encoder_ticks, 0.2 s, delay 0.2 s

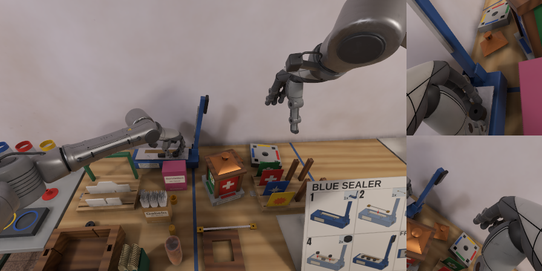R joints 68 75 -31 123 -103 97 -121, 509 -238 410, 0 0 -100, 100 0 0, 104, tips 9 -10 133, 25 112 135, 7 113 135, -11 113 131. L joints 61 37 -65 86 71 -49 -3, 718 59 84, 0 2 -100, -50 87 1, 24, tips 16 -32 133, 26 -72 135, 6 -71 135, -11 -45 63. Torso joints 761. Base. Head -6 40. Camera 141 -9 668, 76 -7 -65, -10 -100 0
2826,2898,1700,3444,880,3157,667,104,9,-10,133,25,112,135,7,113,135,-11,113,131,2736,2471,1307,3029,2854,1485,2019,24,16,-32,133,26,-72,135,6,-71,135,-11,-45,63,761,0,0,2048,1984,2505

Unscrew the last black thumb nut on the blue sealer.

2827,2898,1700,3445,881,3158,668,104,9,-10,133,25,112,135,7,113,135,-11,113,131,2811,2371,1373,2746,3220,1258,1326,24,16,-34,134,26,-74,135,7,-72,136,-11,-44,72,761,0,0,2048,1984,2505
